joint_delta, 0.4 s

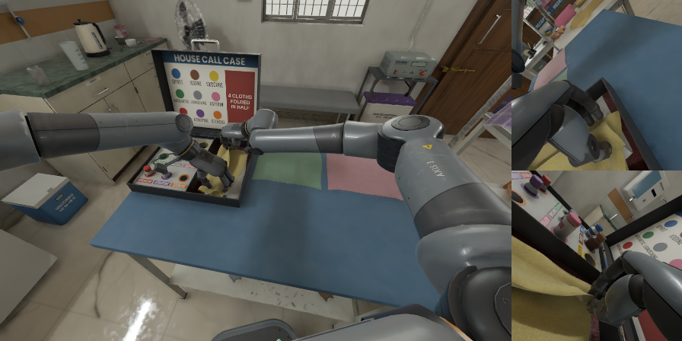R joints 77 47 -89 84 64 -17 16, 728 -33 48, 33 10 -94, 56 78 28, 0, tips 17 40 122, 24 55 125, 6 52 124, -14 43 56. L joints 94 51 -98 92 140 -49 -73, 544 30 39, 5 -2 -100, 32 95 0, 35, tips 17 -21 124, 26 -72 125, 6 -73 125, -13 -40 66. Torso joints 563. Base. Head -11 46. Camera 129 -16 520, 68 -14 -72, -20 -98 0

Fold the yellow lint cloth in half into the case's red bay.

Rt501511496i499492497m500494497r500499501 L500500500500500500500485t500492500i500508500m500508500r500500499 B500500500
